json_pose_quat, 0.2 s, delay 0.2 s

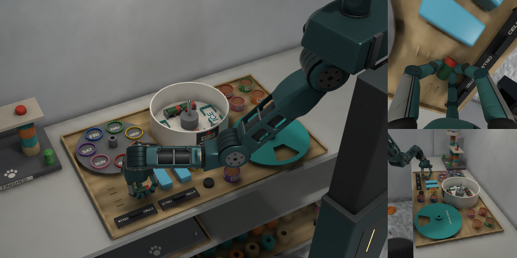R 419 343 35, -3 -14 -99, -98 20 0, 20, tips 0 -32 155, 11 6 152, -10 6 153. Base. Camera -566 960 1333, 57 -48 -67, -64 -77 0
{"arm": {"position": [0.419, 0.343, 0.035], "rotation": [0.055, 0.629, -0.774, 0.044], "gripper": 0.020, "thumb": [0.000, -0.032, 0.155], "index": [0.011, 0.006, 0.152], "middle": [-0.010, 0.006, 0.153]}, "base": [0.000, 0.000, 0.000]}

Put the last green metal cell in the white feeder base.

{"arm": {"position": [0.430, 0.300, 0.073], "rotation": [0.059, 0.629, -0.774, 0.041], "gripper": 0.006, "thumb": [0.000, -0.023, 0.153], "middle": [-0.007, 0.004, 0.152]}}
